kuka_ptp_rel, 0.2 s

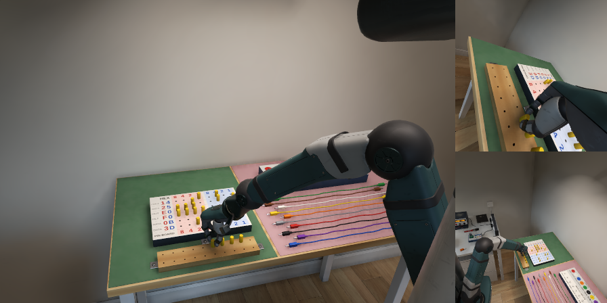R joints -46 21 113 9 0, 432 409 44, 0 0 -100, 69 72 0, 4, tips 15 32 124, 16 60 126, 7 43 74. Torso joints 488. Camera -274 411 692, 89 -5 -45, -4 -100 3

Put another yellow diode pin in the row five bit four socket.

GRIP(0.5)
SET_thumb({thumb_x 0.1, thumb_y 3.6, thumb_z 0.0})
SET_index({index_x 1.1, index_y -4.0, index_z 0.1})
